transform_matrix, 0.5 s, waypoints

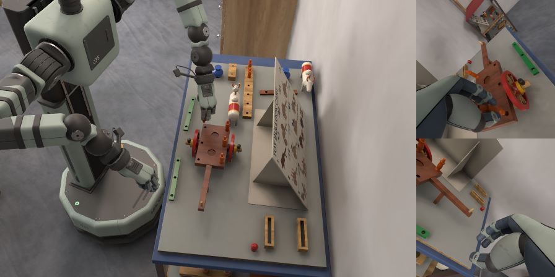R 469 -334 184, 8 0 -100, 99 8 8, 18, tips 13 24 105, 19 55 106, 5 54 106, -9 33 55. L 494 7 147, -1 0 -100, -61 79 1, 8, tips 13 -27 105, 20 -47 105, 6 -48 106, -8 -35 51. Base. Camera 859 -834 1171, -24 58 -78, 92 40 2
right matrix: -0.084 0.993 0.084 0.469 0.996 0.084 0.003 -0.334 -0.004 0.084 -0.996 0.184; gripper: 0.018; thumb: 0.013 0.024 0.105; index: 0.019 0.055 0.106; middle: 0.005 0.054 0.106; ring: -0.009 0.033 0.055
left matrix: -0.792 -0.610 -0.009 0.494 -0.610 0.792 0.003 0.007 0.005 0.008 -1.000 0.147; gripper: 0.008; thumb: 0.013 -0.027 0.105; index: 0.020 -0.047 0.105; middle: 0.006 -0.048 0.106; ring: -0.008 -0.035 0.051
base: 0.000 0.000 0.000

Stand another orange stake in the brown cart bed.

right matrix: -0.084 0.993 0.085 0.469 0.996 0.085 0.003 -0.334 -0.005 0.085 -0.996 0.184; middle: 0.004 0.053 0.106; ring: -0.009 0.033 0.056
left matrix: -0.799 -0.601 -0.005 0.500 -0.601 0.799 -0.002 0.003 0.006 0.002 -1.000 0.134; gripper: 0.000; thumb: 0.013 -0.031 0.104; index: 0.020 -0.044 0.105; middle: 0.006 -0.046 0.105
